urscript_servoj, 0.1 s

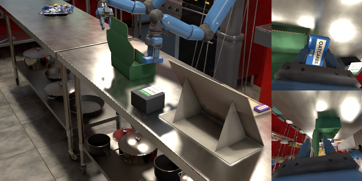R joints 23 37 75 50 -110 -93, 634 -273 1166, 18 70 -69, -98 9 -17, 43. L joints -11 24 94 -4 -113 2, 576 137 1090, 10 4 -99, 12 99 6, 56. Torso joints 845. Base. Camera 1586 1641 1801, -46 -77 -44, -86 52 0
servoj([0.3930, 0.6382, 1.3075, 0.8647, -1.9239, -1.6196]) # right
rq_move(138) # right
servoj([-0.1843, 0.4261, 1.6384, -0.0681, -1.9708, 0.0279]) # left
rq_move(103) # left
set_torso([0.845])
set_base([0.000, 0.000, 0.0000])

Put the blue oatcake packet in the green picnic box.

servoj([0.3928, 0.6369, 1.3106, 0.8657, -1.9250, -1.6182]) # right
servoj([-0.2833, 0.5562, 1.4233, -0.0266, -1.9387, 0.1683]) # left
rq_move(129) # left
set_base([0.000, 0.000, 0.0001])
